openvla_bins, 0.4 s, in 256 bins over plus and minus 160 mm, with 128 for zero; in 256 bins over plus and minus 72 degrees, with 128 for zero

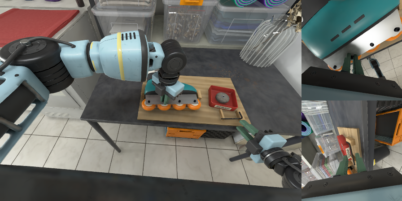R 366 102 471, -8 -53 85, 2 85 53, 23. L 59 -1 500, 0 58 81, 68 59 -43, 9. Base. Camera 1208, 0 -58 -81

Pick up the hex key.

128 128 128 128 128 128 54 128 128 128 128 146 153 0 128 128 128
